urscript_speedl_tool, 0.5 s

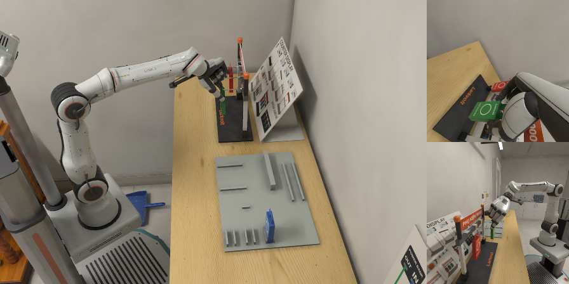R 0 957 1311, 50 87 3, -4 -1 100, 33, tips 21 29 176, 21 102 178, 9 64 89, -14 61 80, -31 59 72. Base. Camera 1168, -2 68 73, 100 3 0

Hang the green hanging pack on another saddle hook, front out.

speedl(in_tool([-0.021, 0.000, 0.013, 0.00, 0.00, 0.00]), a=5)
rq_move(222)
set_thumb([0.000, 0.000, 0.000])
set_index([0.000, 0.000, 0.000])
set_middle([0.000, 0.000, 0.000])
set_ring([0.000, 0.000, 0.000])
set_little([0.000, 0.000, 0.000])
set_base([0.000, 0.000, 0.000])
